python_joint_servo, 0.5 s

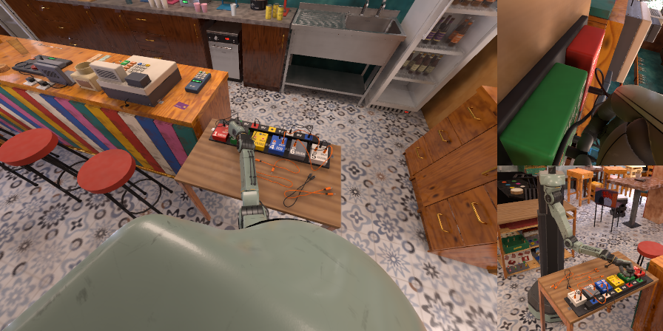R joints -42 23 74 19 -26 -93, 654 524 67, 90 19 -39, -19 98 4, 0, tips 20 45 128, 24 69 131, 8 54 76, -13 52 68. Torso joints 625. Base. Head 38 57. Camera 83 41 772, 44 34 -83, 61 -79 0
arm.servo_j([-0.737, 0.410, 1.293, 0.326, -0.453, -1.624])
arm.gripper.move(0.000)
arm.move_thumb(0.020, 0.045, 0.128)
arm.move_index(0.024, 0.069, 0.131)
arm.move_middle(0.008, 0.054, 0.076)
arm.move_ring(-0.013, 0.052, 0.068)
torso.move(0.625)
base.move(0.000, 0.000, 0.000)
head.move(0.655, 0.988)

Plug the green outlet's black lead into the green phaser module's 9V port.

arm.servo_j([-0.736, 0.408, 1.306, 0.313, -0.474, -1.615])
arm.gripper.move(0.014)
arm.move_thumb(0.023, 0.031, 0.129)
arm.move_index(0.023, 0.081, 0.130)
arm.move_middle(0.008, 0.052, 0.085)
arm.move_ring(-0.013, 0.049, 0.078)
head.move(0.653, 0.988)
